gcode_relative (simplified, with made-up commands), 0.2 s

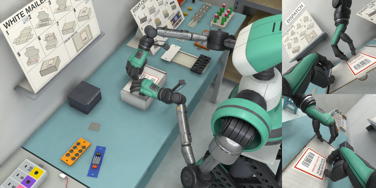R 582 -33 936, 7 0 -100, 7 100 1, 23, tips 13 29 124, 21 66 125, 4 67 126, -12 67 121, -27 69 109. L 530 61 944, 67 -1 -74, -74 0 -67, 26, tips 15 -27 124, 21 -68 125, 4 -68 125, -13 -68 122, -28 -70 109. Base. Camera 10 925 2062, 33 -57 -75, -87 -50 -1

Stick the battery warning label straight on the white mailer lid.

T1 G91 G1 X-0.2 Y-1.2 Z18.0 A0.0 B0.0 C0.0 S50.9
T1 M100 (thumb) 1.1 -13.8 0.6
T1 M100 (index) 0.0 15.2 -1.1
T1 M100 (middle) 0.0 9.9 0.0
T1 M100 (ring) 0.0 10.8 0.0
T1 M100 (little) 0.0 9.8 0.0
T2 G91 G1 X0.0 Y1.9 Z21.4 A0.0 B0.0 C0.0 S84.1
T2 M100 (thumb) 0.2 16.6 -5.6
T2 M100 (index) 0.0 -11.1 0.0
T2 M100 (middle) 0.0 -10.2 0.0
T2 M100 (ring) 0.0 -11.2 0.1
T2 M100 (little) 0.0 -9.3 0.1
